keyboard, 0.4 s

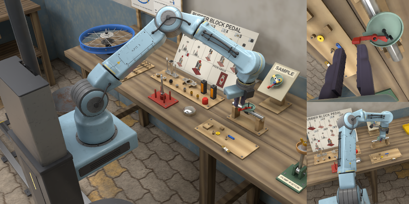R 286 839 1175, -6 98 16, 95 0 33, 17. Camera 1768, -4 57 82, 100 7 0

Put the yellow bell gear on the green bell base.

> a66 f16 s30 k5 q15 l4 z9
